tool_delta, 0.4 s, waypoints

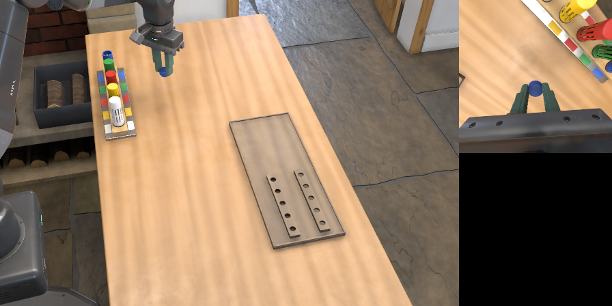R -172 932 1249, 0 100 0, -86 0 50, 24. Base. Camera 1040, 0 71 71, 100 0 0

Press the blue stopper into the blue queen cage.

R504628481499500500477 B500500500
